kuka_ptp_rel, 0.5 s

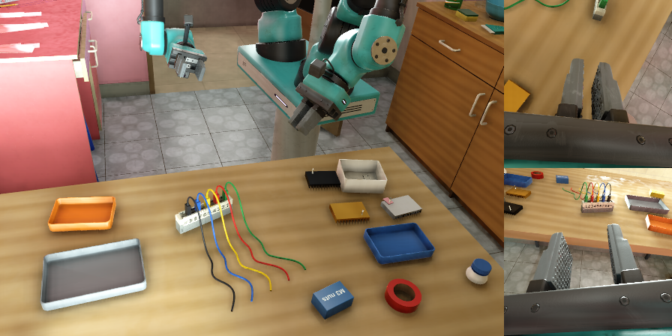R joints -17 54 117 110 67 -11, 451 159 160, 11 99 0, 95 -11 31, 40. L joints 55 3 134 103 21 37, 334 518 183, 69 14 -71, 24 -97 4, 13. Camera 762 1157 639, -36 -71 -60, -91 41 6

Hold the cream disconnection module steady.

R: PTP_REL {A1 -3.16, A2 4.15, A3 -9.98, A4 -11.34, A5 -0.09, A6 12.80}
L: PTP_REL {A1 -9.61, A2 3.62, A3 -4.31, A4 12.10, A5 -18.06, A6 6.35}
